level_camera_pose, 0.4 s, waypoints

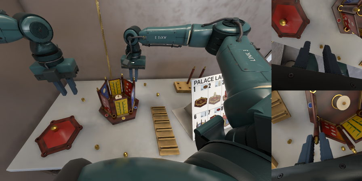R -10 327 448, 0 100 0, -100 0 9, 13. L -251 269 288, -1 100 -1, 99 1 17, 28. Base. Head -28 43. Camera 528, 0 68 74, 100 0 0
R498582362500600500400500509013 L437567322499600499599501517028 B500500500 E500500

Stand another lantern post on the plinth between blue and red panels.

R497583362500600500400500509000
